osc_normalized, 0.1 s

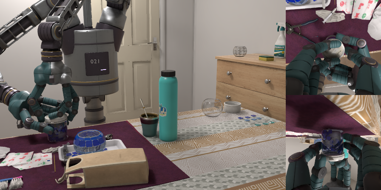R 698 -330 63, 64 65 -41, -71 71 1, 77, tips 0 -56 232, 37 48 234, 0 49 235, -37 80 235. L 703 -330 105, 1 -3 -100, -16 -99 2, 89, tips 0 58 233, 37 14 212, 0 -59 236, -37 15 210. Camera 1967 -456 473, -90 37 -23, 39 92 -2

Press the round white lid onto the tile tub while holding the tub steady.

[0.000, 0.000, 0.000, 0.000, 0.000, 0.000, 0.39, 0.000, 0.000, 0.000, 0.000, 0.000, 0.000, 0.000, 0.000, 0.000, 0.000, 0.000, 0.000, 0.000, 0.000, 0.000, 0.000, 0.000, 0.000, 0.16, 0.000, 0.000, 0.000, 0.000, 0.000, 0.000, 0.000, 0.000, 0.000, 0.000, 0.000, 0.000]
